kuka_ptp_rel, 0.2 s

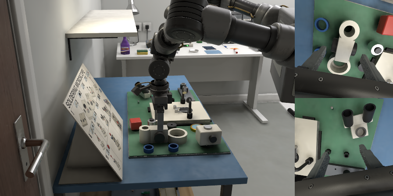R joints 112 26 -126 87 -55 17 112, 622 -233 923, 13 11 -98, 65 -76 0, 71. L joints 109 21 -126 101 -58 12 7, 532 191 868, 0 0 -100, 34 -94 0, 81. Torso joints 678. Camera 304 1162 1360, 25 -89 -37, -96 -27 -1

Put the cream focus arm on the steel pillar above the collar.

L: PTP_REL {A1 -0.60, A2 -0.09, A3 -0.14, A4 -0.22, A5 0.26, A6 -0.49, A7 -0.08}
